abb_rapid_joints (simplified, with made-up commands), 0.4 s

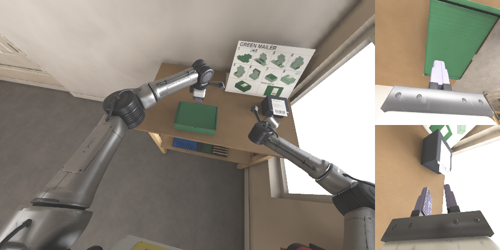R joints 59 47 -84 98 3 -84 25, 616 -343 116, 71 -54 -45, 21 -45 87, 30. L joints 78 8 -82 57 77 -89 -41, 650 40 162, 0 0 -100, -100 -3 0, 0. Torso joints 382. Base. Head 12 63. Camera 222 13 691, 45 9 -89, 20 -98 0
T_ROB_R: MoveAbsJ [59.3,46.6,-84.1,98.4,2.8,-84.4,25.3], v10, fine, tool0;
T_ROB_R: g_MoveTo 30.0;
T_ROB_L: MoveAbsJ [78.2,8.4,-81.6,56.5,76.6,-89.0,-41.2], v10, fine, tool0;
T_ROB_L: g_MoveTo 0.0;
Set_torso [382.0];
Set_base [0.0,0.0,0.0];
Set_head [11.5,62.9];

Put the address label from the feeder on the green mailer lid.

T_ROB_R: MoveAbsJ [58.2,43.9,-94.5,82.7,-23.5,-79.9,30.3], v200, fine, tool0;
T_ROB_L: MoveAbsJ [78.2,8.4,-81.5,56.5,76.7,-89.0,-41.2], v10, fine, tool0;
T_ROB_L: g_MoveTo 0.4;
Set_base [-0.1,0.0,0.0];
Set_head [11.6,62.9];
